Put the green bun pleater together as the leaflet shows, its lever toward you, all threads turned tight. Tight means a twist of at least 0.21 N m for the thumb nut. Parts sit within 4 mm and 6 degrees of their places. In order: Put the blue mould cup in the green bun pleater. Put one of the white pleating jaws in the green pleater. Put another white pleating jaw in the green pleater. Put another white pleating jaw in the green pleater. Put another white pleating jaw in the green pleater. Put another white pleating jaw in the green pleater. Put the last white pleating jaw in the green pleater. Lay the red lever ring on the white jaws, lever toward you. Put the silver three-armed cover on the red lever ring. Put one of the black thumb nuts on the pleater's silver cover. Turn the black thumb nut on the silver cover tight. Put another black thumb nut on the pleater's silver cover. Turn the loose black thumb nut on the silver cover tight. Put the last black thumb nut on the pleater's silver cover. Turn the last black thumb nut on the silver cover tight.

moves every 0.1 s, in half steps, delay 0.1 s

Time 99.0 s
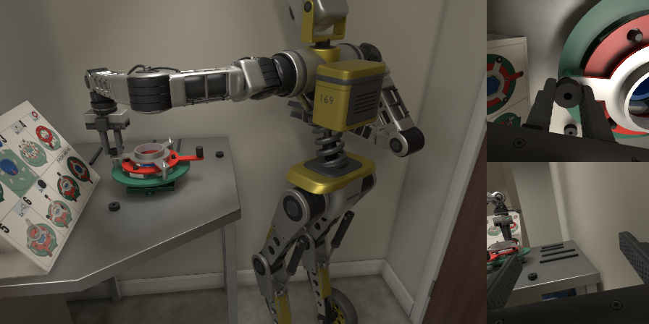C526 R543595557403475503504495600110e627603491 L402604475500600501599500486027e450545422

L499502498499610503500
L499502498499608503500
L499502498499608503500
L499502498499610503500
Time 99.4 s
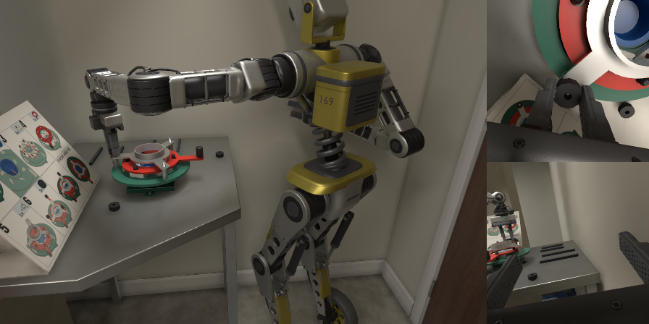C526 R543595557403475503504495600110e627603491 L402604475501600500557500418027e450545422

L499502498499610503500
L499502498501610502500
L499502498501610502500
L499502498501602502500
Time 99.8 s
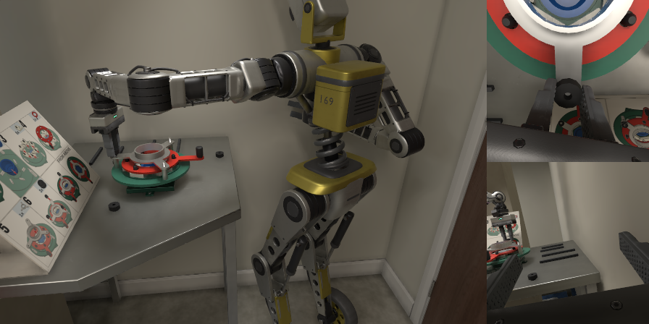C526 R543595557403475503504495600110e627603491 L402605475500600500468500405027e450545422

L500502500500564500500
hold
L500502500501504502500
hold
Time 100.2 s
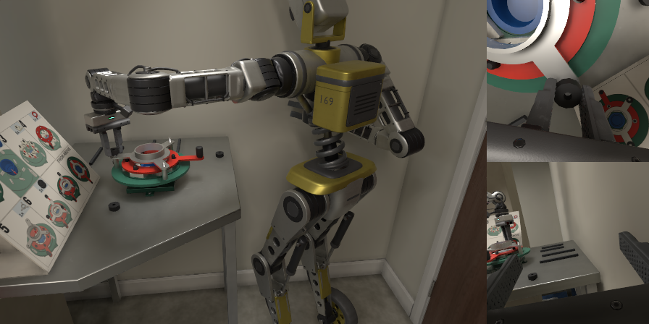C526 R543595557403475503504495600110e627603491 L402605475500600500434500424027e450545422

hold
L499502498500452500510
L499502498500406500509
L500502500501390502500
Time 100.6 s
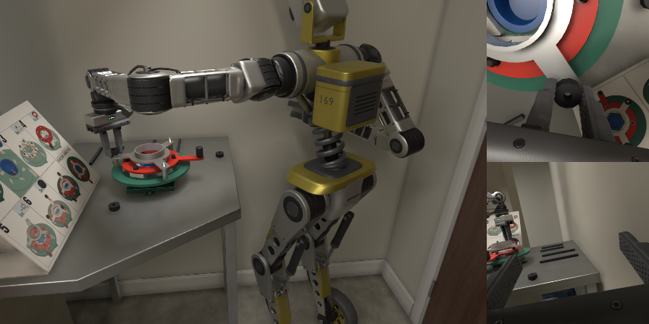C526 R543595557403475503504495600110e627603491 L402605475500600500445500417032e450545422

L499500503501390502500
L499500503503390501500
L500500500503390501500
L500498500500390500500
